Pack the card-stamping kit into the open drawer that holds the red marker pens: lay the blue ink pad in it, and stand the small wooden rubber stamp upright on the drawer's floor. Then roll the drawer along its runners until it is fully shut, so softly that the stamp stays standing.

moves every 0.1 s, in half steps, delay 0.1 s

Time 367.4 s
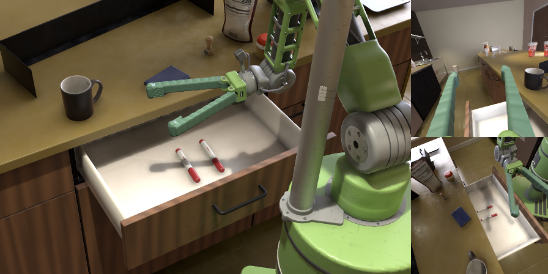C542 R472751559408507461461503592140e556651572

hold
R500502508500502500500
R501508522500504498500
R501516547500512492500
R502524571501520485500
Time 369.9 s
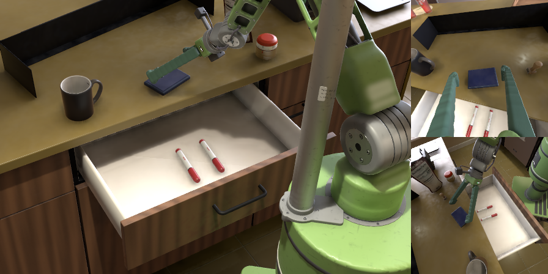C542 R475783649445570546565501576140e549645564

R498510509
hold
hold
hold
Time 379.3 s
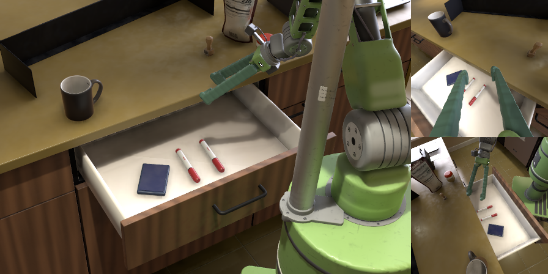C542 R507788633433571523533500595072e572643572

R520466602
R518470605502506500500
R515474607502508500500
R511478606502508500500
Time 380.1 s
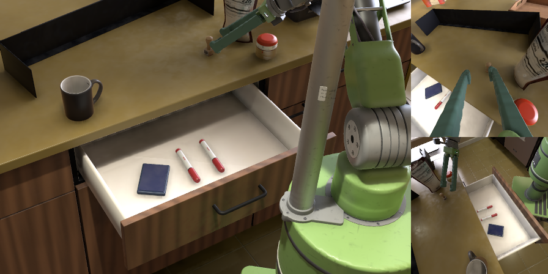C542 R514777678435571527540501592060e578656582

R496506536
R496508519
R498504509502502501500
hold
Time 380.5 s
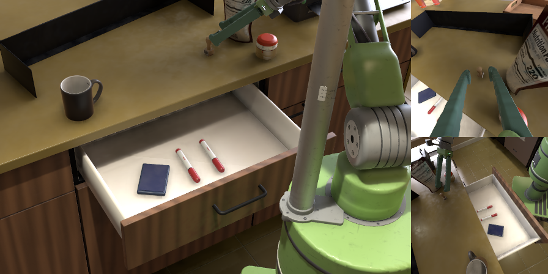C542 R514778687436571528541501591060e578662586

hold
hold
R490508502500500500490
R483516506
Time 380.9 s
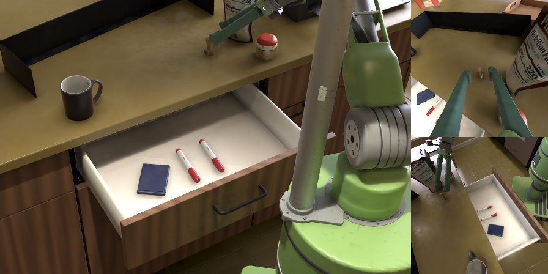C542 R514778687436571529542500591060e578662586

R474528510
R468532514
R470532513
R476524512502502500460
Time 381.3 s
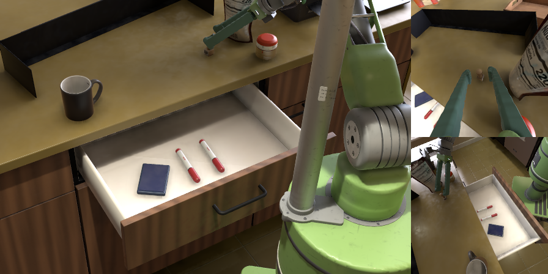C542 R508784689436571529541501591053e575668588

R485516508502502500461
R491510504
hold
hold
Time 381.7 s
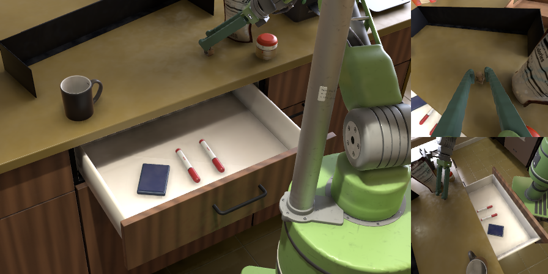C542 R505788691436571530542500591030e572672589

hold
R500500500500500500490
R500500500
hold
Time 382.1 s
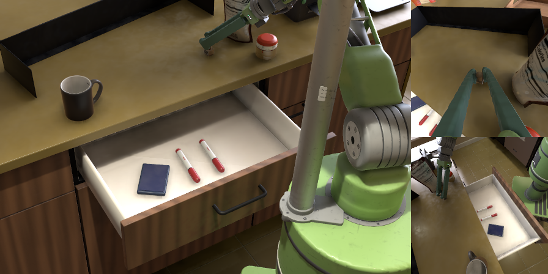C542 R504788691436571530542500591019e572672589

hold
R501490496
R504478491
R514464474
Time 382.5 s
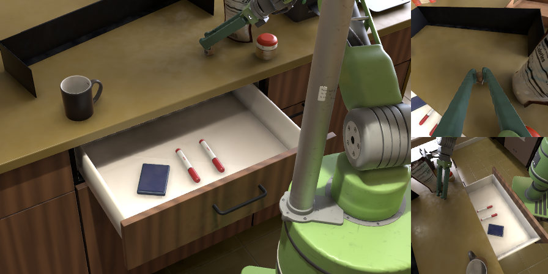C542 R504787690436571530542500591019e572671589

R524458455498498500500
R533462433
R542472416498496499500
R546486409
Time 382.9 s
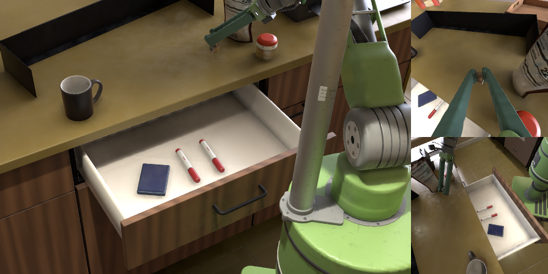C542 R509779681436570530542500591019e575658583

R548498407497496497500
R546510405
R546520405496496499500
R543536410
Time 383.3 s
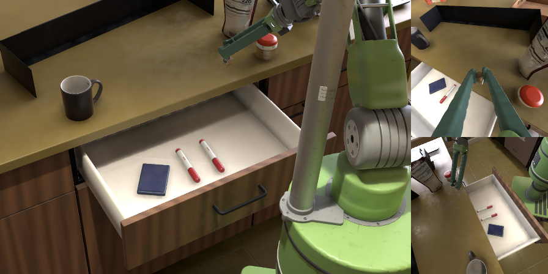C542 R520778661436571529541499591019e580645574

R539552419498496499500
R529570432498496499500
R520586446498496500500
R514598462
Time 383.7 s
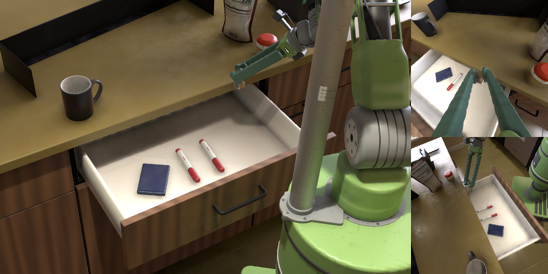C542 R528788643436572527539500592019e584644574

R507602476500496502500
R499602486
R499600494
R498590499500500500500
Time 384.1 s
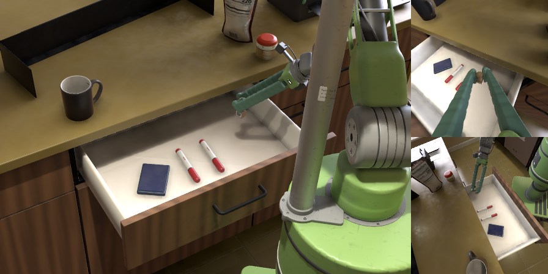C542 R530810637434571525536501593019e586660585

R498580499
R498564500502500500500
R498548500
R500532500
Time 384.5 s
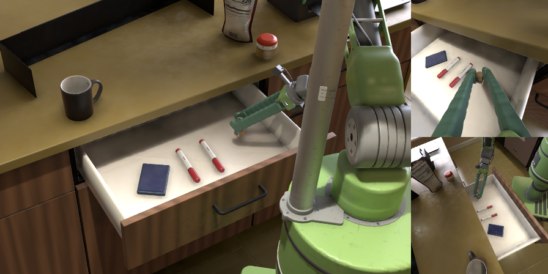C542 R529828637433570525536501593019e585676593

R500520500
R500508500
hold
R500500500
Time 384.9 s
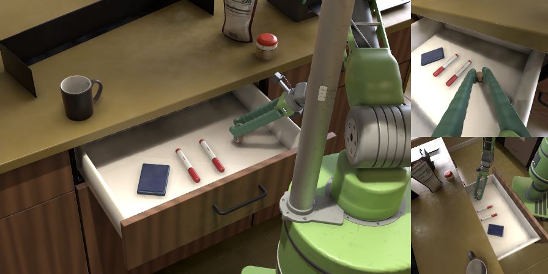C542 R529833637434570526536500593019e585681594

hold
hold
R500508500
R500514500
R500518500
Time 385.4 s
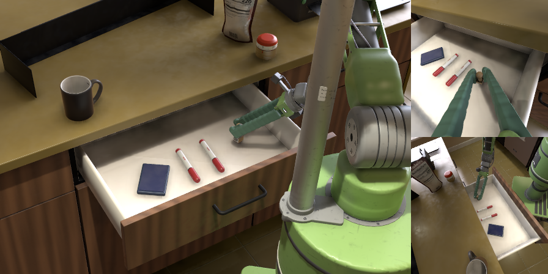C542 R529834637434571526536500593019e585681594

R500518500
R500514500
R500508500500500500537
R500504500
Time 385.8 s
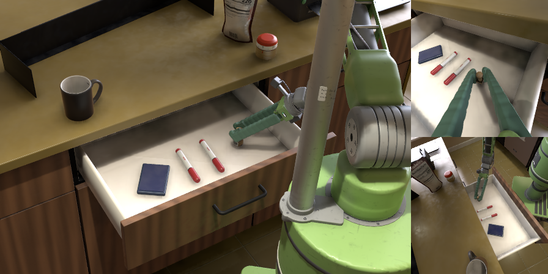C542 R529838637434570525536500593019e585685595

hold
hold
hold
hold
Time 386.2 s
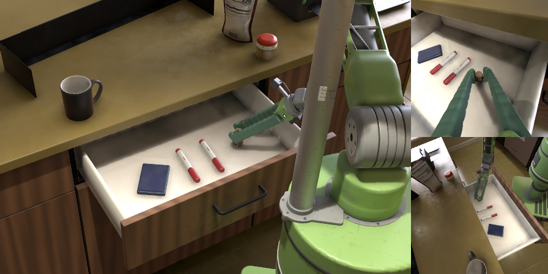C542 R529838637434570525536500593029e585686595

hold
hold
hold
hold
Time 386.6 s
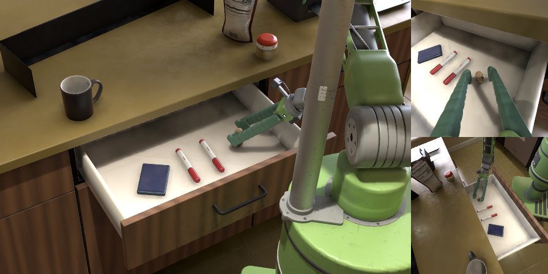C542 R529838637434570525536500593056e585686595

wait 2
R508488498500498500500
R515472494502496500500
R530448489506490501500
R543430482511484502500
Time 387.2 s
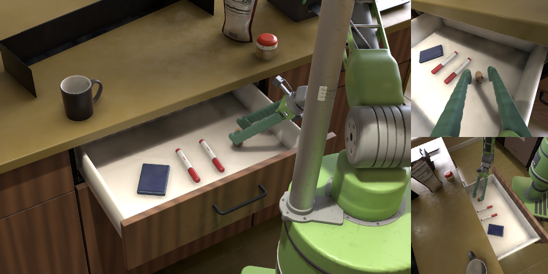C542 R531835636434570525535499594056e586683595

R551420474515478503500
R556418466519474504500
R555422456520472506500
R553428444520472506500
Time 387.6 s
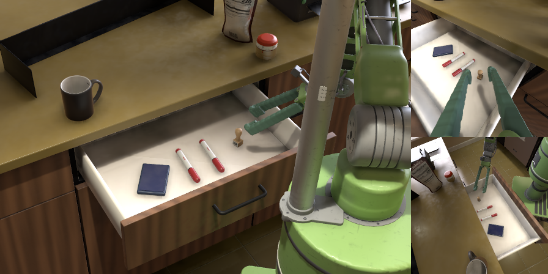C542 R541818631429567523521488597056e598669589

R548434433520472506500
R544440424518472506478
R540450415516474507500
R534456408515476505500
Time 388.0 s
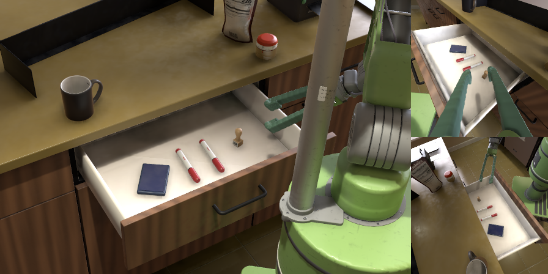C542 R552803617423561519502473596056e612659582

R529462403514476505500
R524470400514478505500
R517480397514478505500
R512488394515478505500
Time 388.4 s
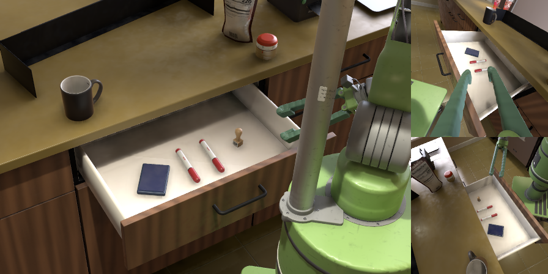C542 R559795596418556513488461591056e623652574

R502502395515478505500
R492516397515478505500
R478536405518476506500
R465552414520478506500
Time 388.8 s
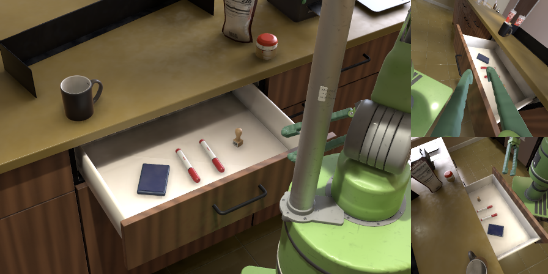C542 R560795573415552508477449583044e633655571

R457564430519480504500
R449570442519482502500
R443576458517486502500
R443574468515488503500
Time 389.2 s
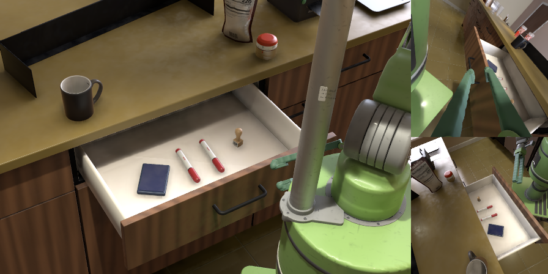C542 R550808557412547503468436570034e638677580

R450564481513490501500
R460550489508494500500
R472532496506498499500
R484520500
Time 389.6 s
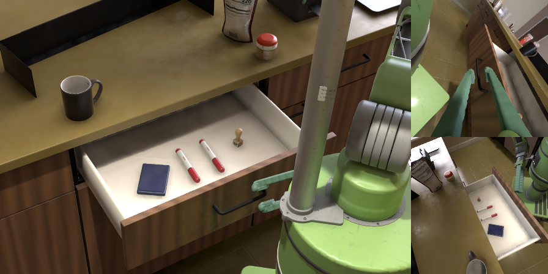C542 R539822552411545501465429561034e629698590

hold
R498502500500500500500
hold
hold
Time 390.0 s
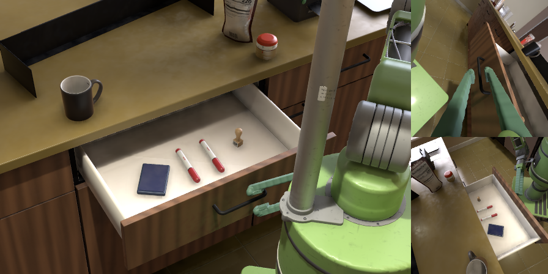C542 R537825552411545502464428560034e626701592

R487506499
R473512500
R461516501
R459518499
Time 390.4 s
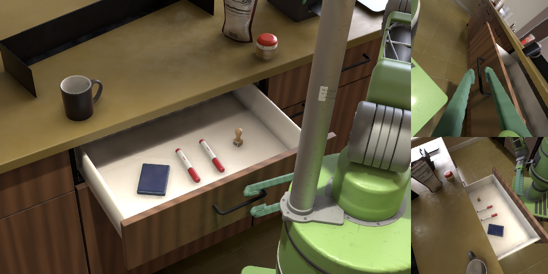C542 R534826552411545501464428560034e621703594

R466516502
R471512509
R474508520
R473504535
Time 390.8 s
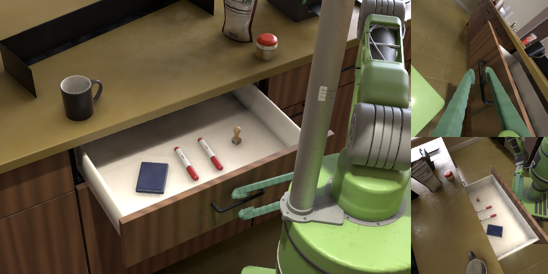C542 R526829552411545501464428560034e608707597

R465502553
R456500568500500500466
R451500579
R450500584
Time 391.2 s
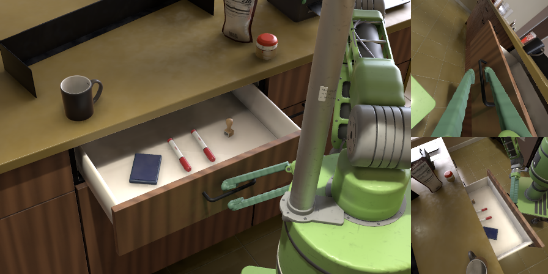C542 R519830563411545501464428560033e594703598

R449500588
R449500588
R448500586
R448500586
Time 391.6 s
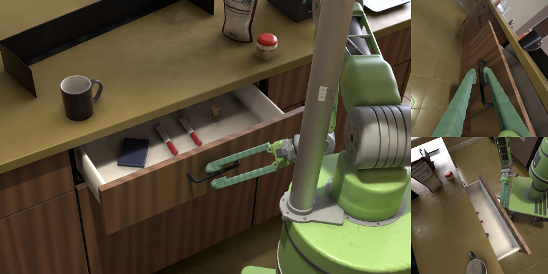C542 R507830582411545501464428559019e580697597

R448504586
R448504586
R450504584
R451504581
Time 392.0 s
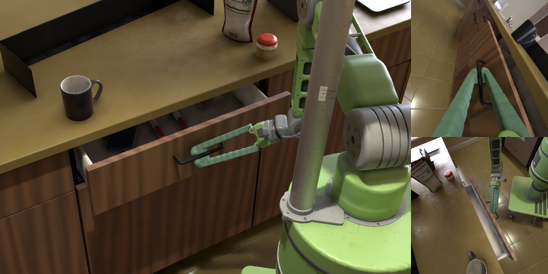C542 R496830601411545500464428560010e571696596

R456504574
R462504564
R471504550
R478504536
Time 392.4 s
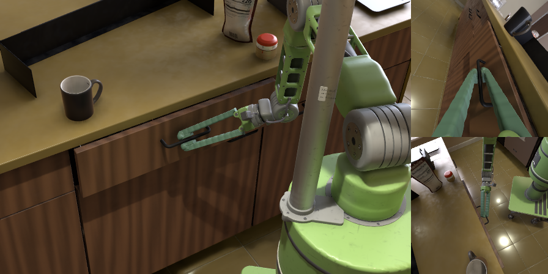C542 R486830618411545500464428560009e565699595

R485504524
R491504514
R496504507
R497504505
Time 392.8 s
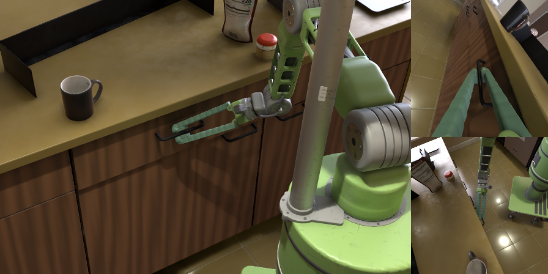C542 R482830624411545501464428560009e564700595

R497504505
hold
R499504502
R499504502
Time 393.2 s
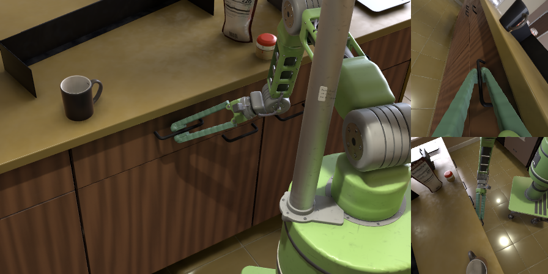C542 R481830625411545501464428560009e563701595

R499504502
R499504502
R499504502
R497504505
